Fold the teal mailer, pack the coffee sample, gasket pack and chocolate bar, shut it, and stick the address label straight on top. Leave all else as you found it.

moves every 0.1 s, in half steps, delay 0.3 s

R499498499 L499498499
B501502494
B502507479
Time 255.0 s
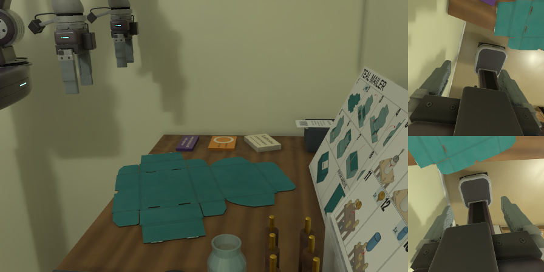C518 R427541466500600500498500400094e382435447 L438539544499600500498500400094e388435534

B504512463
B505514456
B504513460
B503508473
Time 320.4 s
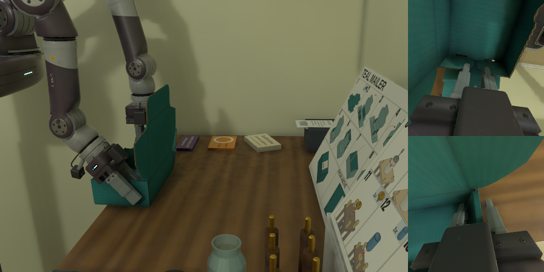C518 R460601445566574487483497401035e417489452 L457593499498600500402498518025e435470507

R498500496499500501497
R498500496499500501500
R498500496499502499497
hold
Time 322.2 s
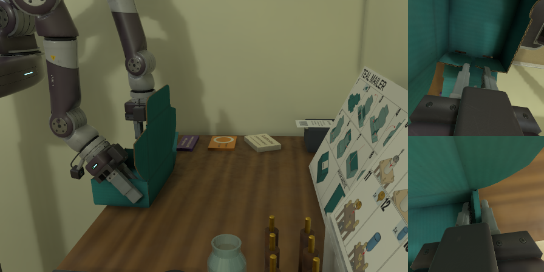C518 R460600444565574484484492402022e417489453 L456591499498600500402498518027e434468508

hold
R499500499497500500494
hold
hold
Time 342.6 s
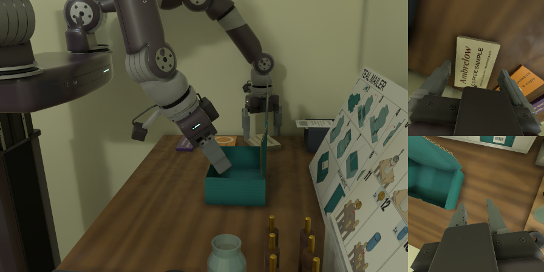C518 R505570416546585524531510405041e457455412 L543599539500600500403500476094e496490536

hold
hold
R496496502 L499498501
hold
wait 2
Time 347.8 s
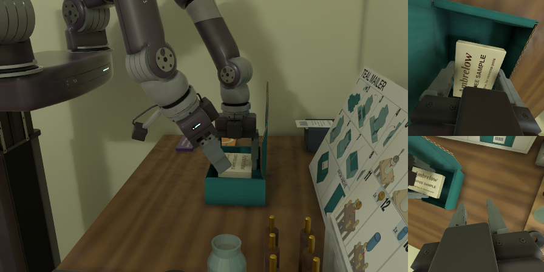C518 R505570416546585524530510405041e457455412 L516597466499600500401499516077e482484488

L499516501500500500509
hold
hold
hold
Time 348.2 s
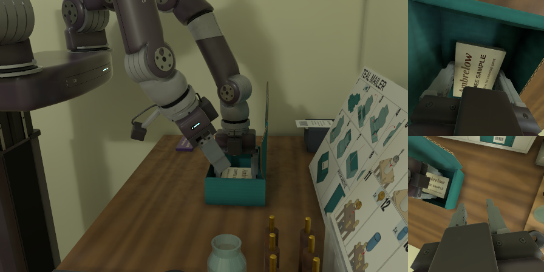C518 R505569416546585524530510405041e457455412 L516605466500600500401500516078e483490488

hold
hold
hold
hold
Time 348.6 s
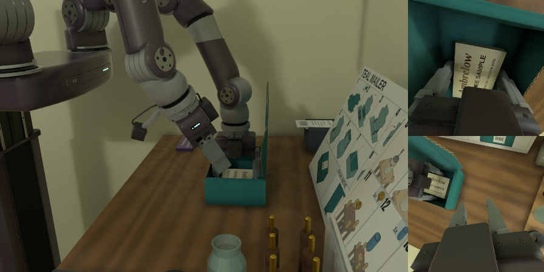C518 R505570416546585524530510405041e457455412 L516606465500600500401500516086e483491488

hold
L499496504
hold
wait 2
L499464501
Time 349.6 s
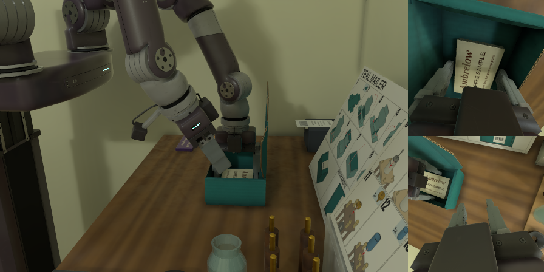C518 R505570416546585524530510405041e457455412 L516598466500600500401500516086e482484488

L473440556
L485462584
L501482602
L510494610
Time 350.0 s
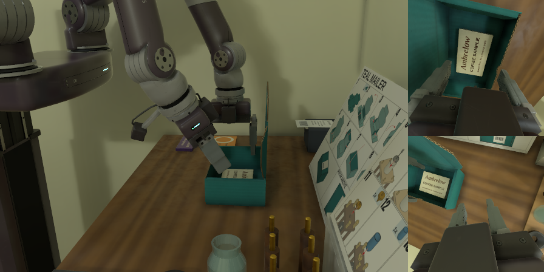C518 R505570416546585524531510405041e457455412 L512583472501600500401501516093e478467493

L510498610
L502508610
L496518608
L490528605503500500500
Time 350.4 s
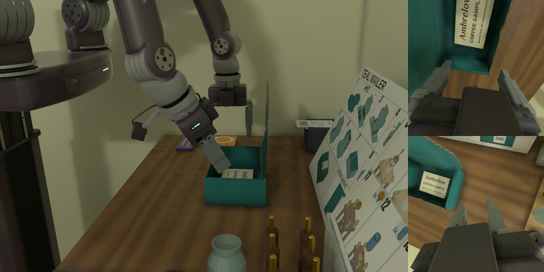C518 R505570416546585524530510405041e457455412 L514581494500600499401500516093e482462507

L487534605
L486538604
L486538601
L484540600
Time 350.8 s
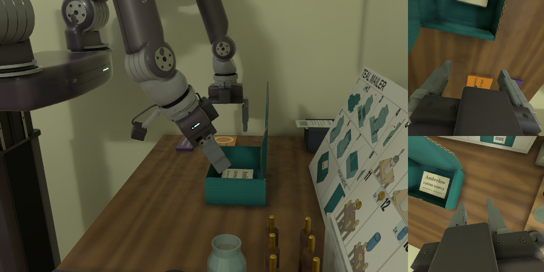C518 R505569416546585524530510405041e457455412 L513586516500600499401500516093e486464521

L485540593
L490542561
L494540527
L498524509
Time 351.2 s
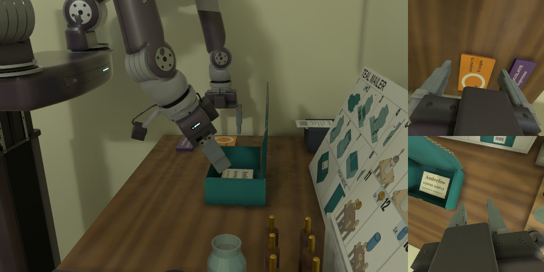C518 R505569416546585524530510405041e457455412 L510595537500600499401500516093e489471536

hold
hold
L497498500
hold
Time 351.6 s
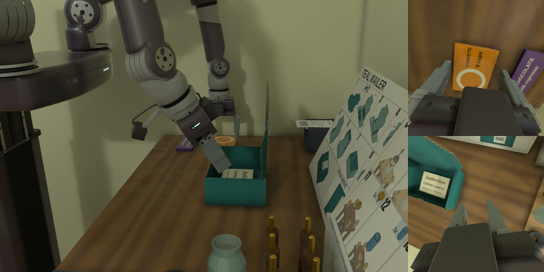C518 R505570416546585524530510405041e457455412 L510601540500600500401500516093e490476539

hold
L500500500
hold
L499498499
hold
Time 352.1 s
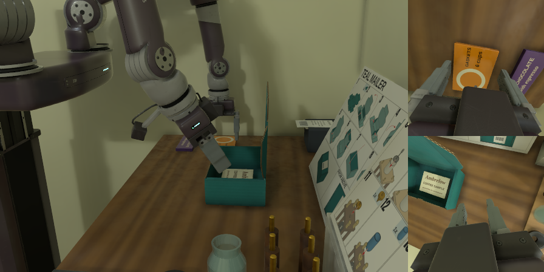C518 R505569416546585524530510405041e457455412 L510601540500600500401500516093e490476539

hold
hold
L501508499
L503518497
L501518499
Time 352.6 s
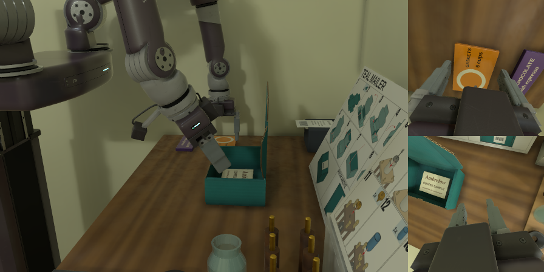C518 R505569416546585524530510405041e457455412 L510601540500600500401500516093e490476539

L500512500
L497510500
L497510500
hold
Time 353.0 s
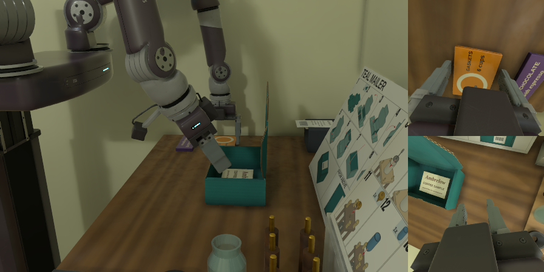C518 R505569416546585524530510405041e457455412 L510605540500600500401500516093e491480538

hold
L499498501500498500480
hold
hold
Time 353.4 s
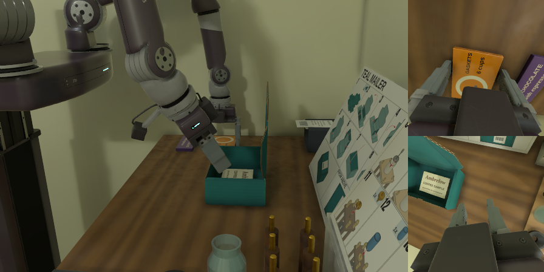C518 R505569416546585524530510405041e457455412 L510606540500600500401500516093e491481538

hold
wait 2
L499460486
L500426470
L503426446
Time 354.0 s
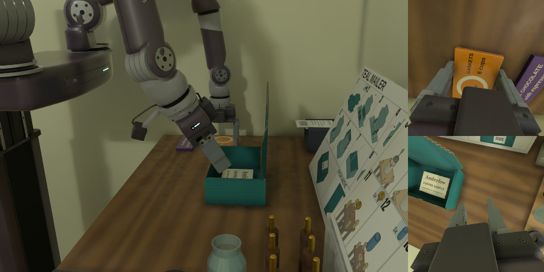C518 R505569416546585524530510405041e457455412 L510606540500600500401500515082e491481538

L507444422500502500500
L509456408
L510460406
L508460406
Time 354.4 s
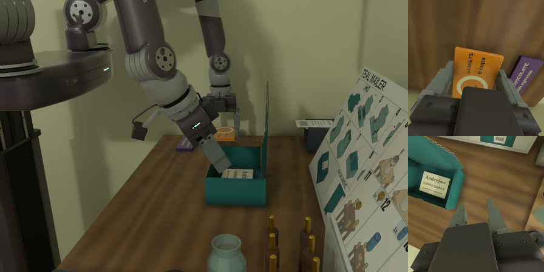C518 R505569416546585524530510405041e457455412 L511593532501600500401500515082e488469529

L508460406
L503466405
L500472402
L496480401
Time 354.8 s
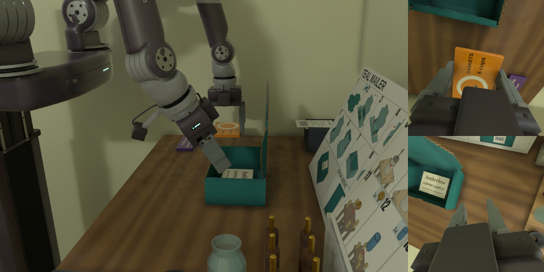C518 R505570416546585524530510405041e457455412 L514585511501600501401500515082e484463515

L492490400
L489496400
L486500400497500500500
L485502399
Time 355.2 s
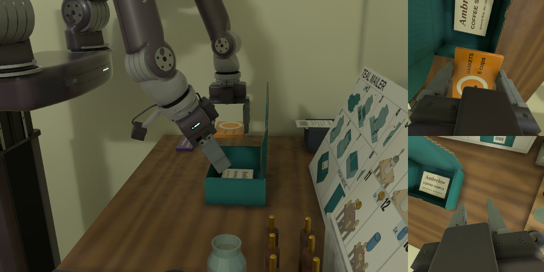C518 R505569416546585524530510405041e457455412 L514580491501600501401500515082e480463502

L485502407
L491500442
hold
L497498500
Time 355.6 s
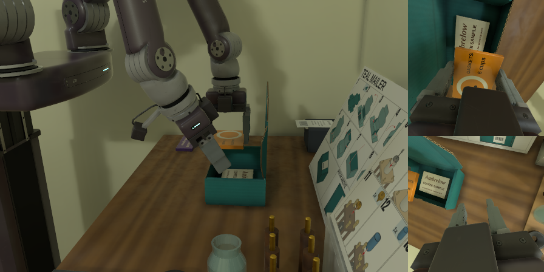C518 R505569416546585524530510405041e457455412 L511581469500600501401500515082e476467490

hold
hold
hold
L518526498
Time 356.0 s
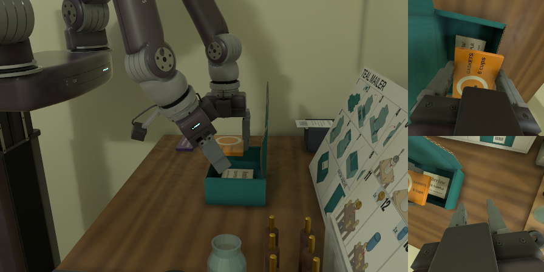C518 R505569416546585524530510405041e457455412 L510581464500600500401500515082e475468489

L537556496
L530564497
L511558500
L501548501
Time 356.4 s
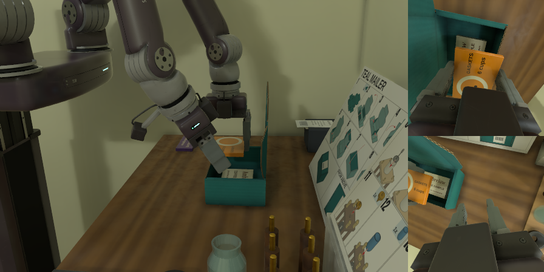C518 R505569416546585524530510405041e457455412 L513585463500600501401500516082e478475488

L499540501
L499530501
L497524503500500500510
L499512501500500500509
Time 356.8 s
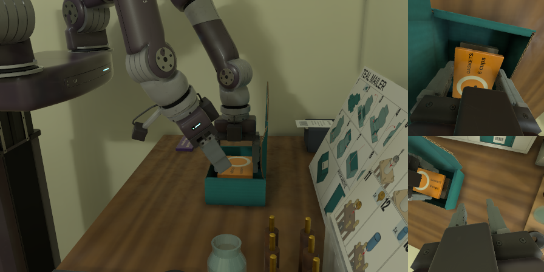C518 R505569416546585524530510405041e457455412 L516597463500600501401500516082e481485487

hold
hold
hold
hold
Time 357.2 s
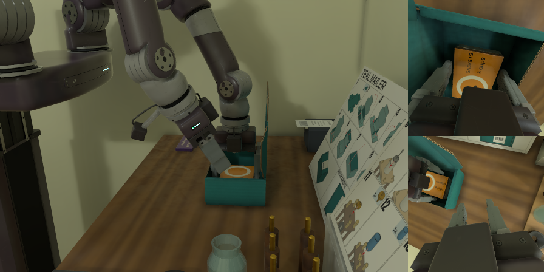C518 R505570416546585524530510405041e457455412 L516601463500600501401500516091e481488487

hold
hold
L499498504
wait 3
L497466503
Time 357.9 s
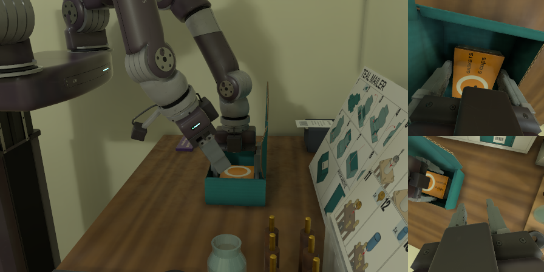C518 R505570416546585524530510405041e457455412 L516601463500600501401500515091e481488487

L496432504
L483418506
L468422514
L464440545
L465462579500502500495
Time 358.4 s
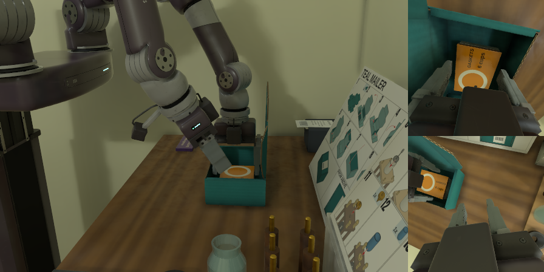C518 R505570416546585524530510405041e457455412 L515592463500600500401500515091e479477488

L473480597
L479490603501500501496
L479494603
L476498603
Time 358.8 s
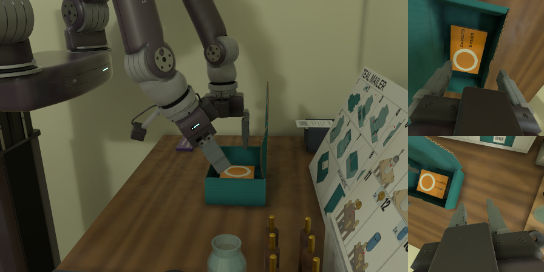C518 R505570416546585524531510405041e457455412 L508581475501600500401501516086e476463496

L470504603501502501500
L466512602
L461520598
L457526594
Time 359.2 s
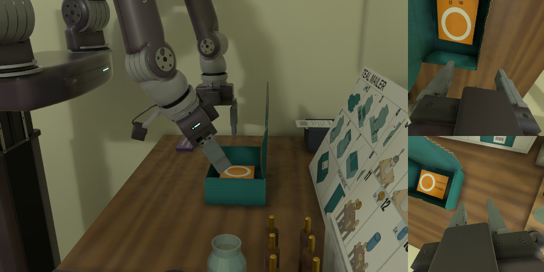C518 R505570416546585524531510405041e457455412 L504581497501600500401501516082e478458509

L454530591
L454532591
L455532590
L455530590500502500500
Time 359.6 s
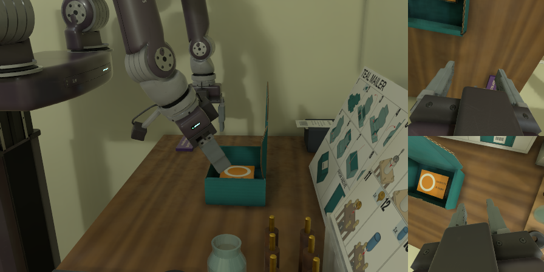C518 R505569416546585524530510405041e457455412 L496585517500600500401500517082e481460522

L458530589
L462532582
L474536552
L488536522
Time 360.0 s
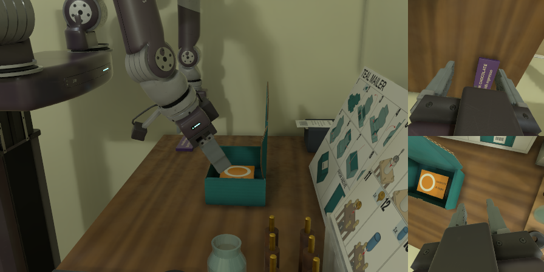C518 R505569416546585524530510405041e457455412 L486593536500600499402500518082e481466539

L497522506
L499506501
L497500500
hold
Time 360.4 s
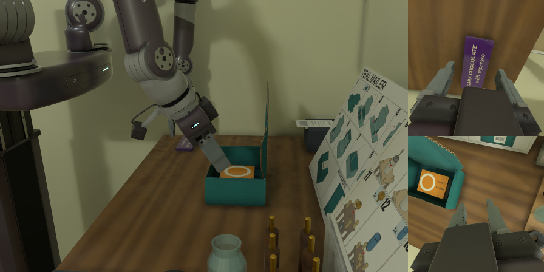C518 R505569416546585524530510405041e457455412 L482600546500600499402500518082e481473546

hold
hold
L499498499
L500498497
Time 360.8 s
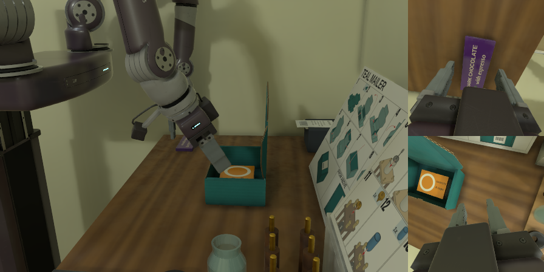C518 R505569416546585524530510405041e457455412 L482601546500600500402500518082e481473546

hold
hold
Le534500504
Le534500504
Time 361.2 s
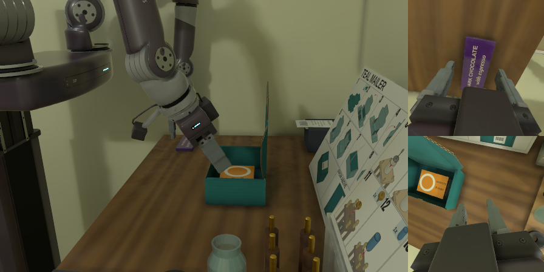C518 R505569416546585524530510405041e457455412 L482601546500600500402500518082e481473546

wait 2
L496508499500498500500
L496518499500496500500
L499520499
L499516499
L497512500
L497508500
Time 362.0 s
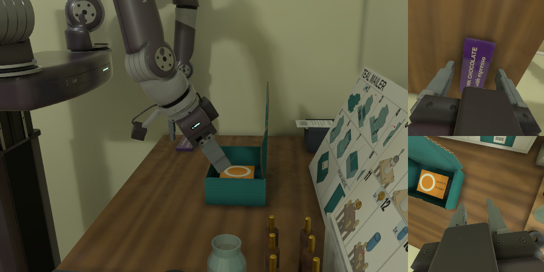C518 R505569416546585524530510405041e457455412 L482603545500600500401500516082e482476546

hold
L500500500
L500500500500500500480
hold
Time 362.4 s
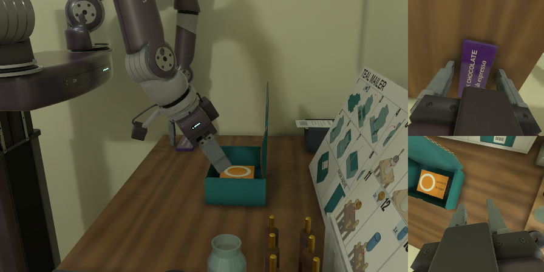C518 R505569416546585524530510405041e457455412 L482606545500600500401500516082e483479546

hold
hold
L497498500501500499481
hold
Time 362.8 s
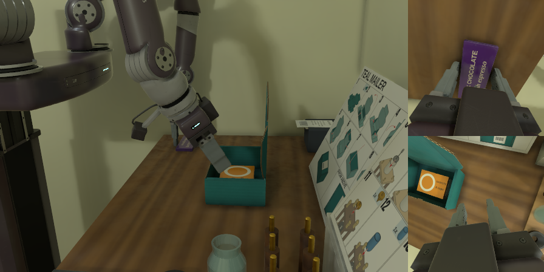C518 R505569416546585524530510405041e457455412 L482606545500600500401500516062e483479546

hold
hold
hold
hold
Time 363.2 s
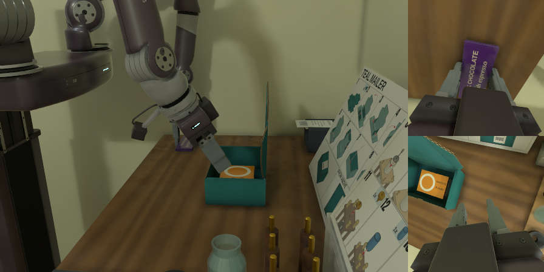C518 R505569416546585524530510405041e457455412 L482606545500600500401500516054e483479546

L507458487
L516422468
L526426440
L536448416499500501500
L544458408
L547462408
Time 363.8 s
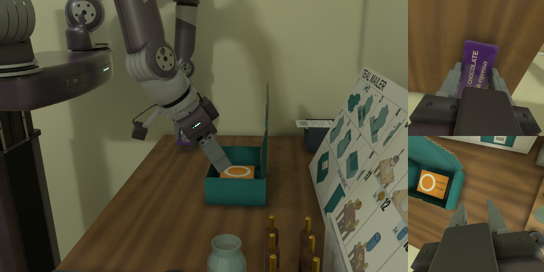C518 R505569416546585524530510405041e457455412 L484596541501600501401501516054e481467538

L549460406
L549460406
L543464403
L539470402497500500500
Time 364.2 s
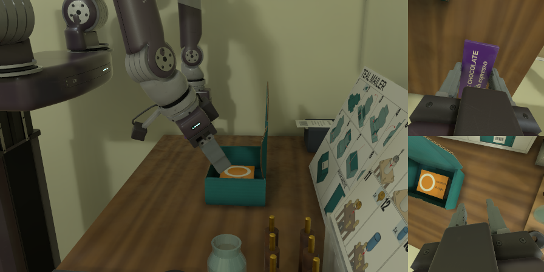C518 R505570416546585524530510405041e457455412 L493588521500600500401500516054e480460521

L534478398
L530486394
L525494393
L523498393
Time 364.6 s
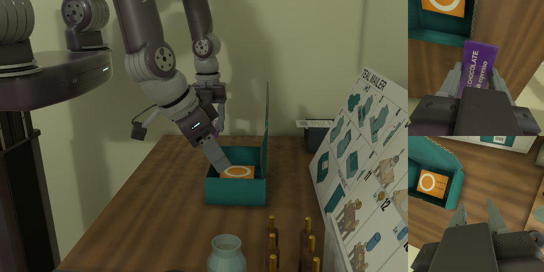C518 R505569416546585524530510405041e457455412 L503581500500600501401500516054e477459507

L521500392
L519500400
L510500439
L503500479
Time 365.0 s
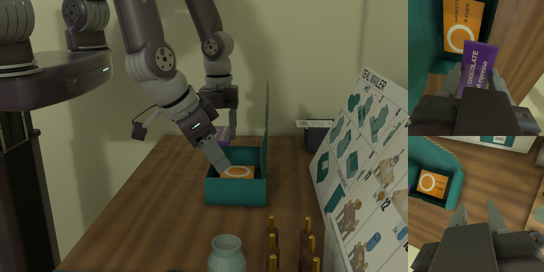C518 R505569416546585524530510405041e457455412 L509580477500600501401500516054e476465495

hold
L497498503
hold
hold
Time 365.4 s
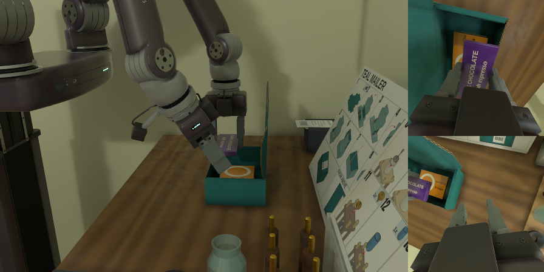C518 R505570416546585524530510405041e457455412 L511581466500600500401500516054e476468491

L520532499
L538564497
L528570499
L510558501
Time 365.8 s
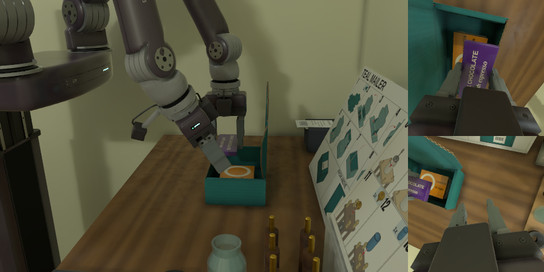C518 R505569416546585524530510405041e457455412 L511581466500600500401500516054e477471490

L499542501
L497528500499500499510
L499514501499500499507
hold
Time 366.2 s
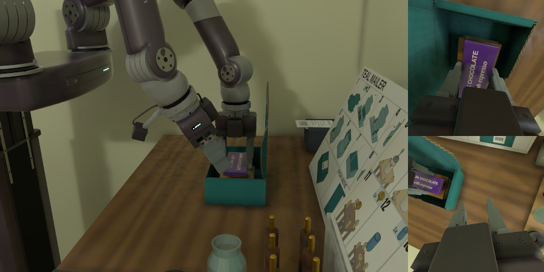C518 R505570416546585524530510405041e457455412 L516596466499600500401499516054e481483489

hold
hold
hold
hold
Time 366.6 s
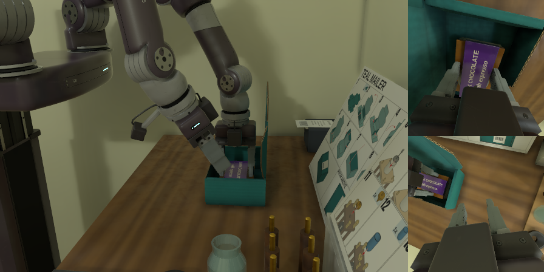C518 R505570416546585524530510405041e457455412 L516599466500600500401500516061e481485489

hold
R503494503499492499500 L496464502
R507490504499484499500 L493430502500498500508
R507488507500480500500 L476420505500488500500
R507488507500480500500 L459430509500474500485
R510486507500480497500 L462450509501456501500
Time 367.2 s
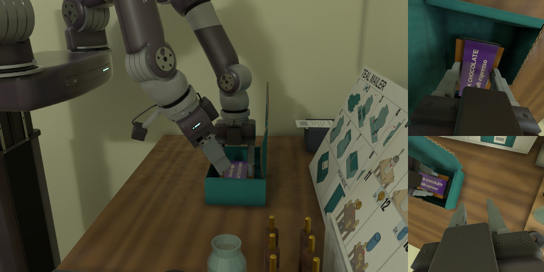C518 R506569416546585525534509407041e457454412 L516594466500600500401500516062e480479490

R510486507500482497500 L473470508500442503469
R510488507500482500500 L482482508499436501500
R512488505500480500500 L485484508500432500479
R509488505499480499500 L483484509499428501500
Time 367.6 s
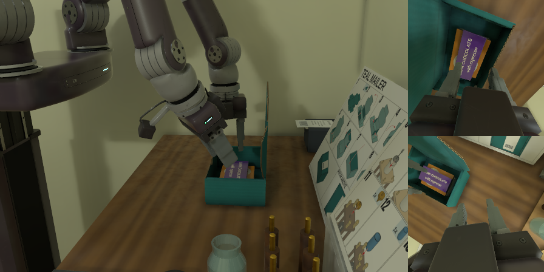C518 R508566417542585532548509413041e459454411 L509581467501600500400501491040e475467491

R509486505499480499500 L485484508497428500485
R507488507500480500500 L483482509491434492500
R509488505500482500500 L481480509484446482500
R507490504499484499500 L485480508478468474500
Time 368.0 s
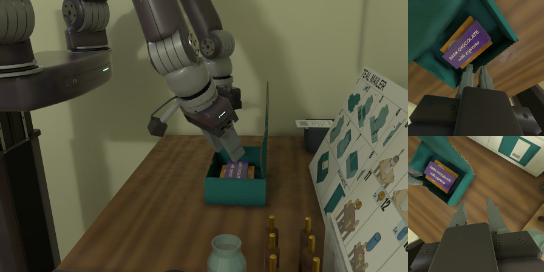C518 R511564418537585537560509421041e460454410 L506578468501600500419500442000e473462492

R504490504499488499500e504504498 L489482506476490470500e468476523
R504490504500488500500e504502498 L487484505476500470500e460488528
R506490505500486500500 L486480506473502464500
R509490505499484499500 L486474506468500455500
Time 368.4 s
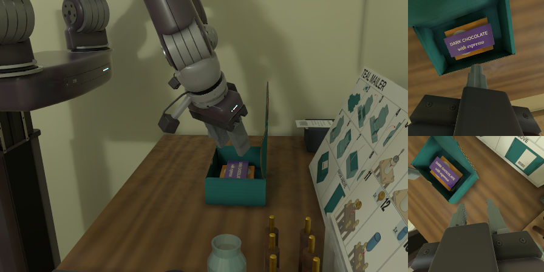C518 R513562418532585542570508430041e461454410 L503574470517598489442501418000e466455496

R509488505499482499500 L487468505465500449500
R510488504499480499503 L492460503464502448500
R510490504501480499500 L510446493467494462500
R510488507501482499500 L534436477474482481500
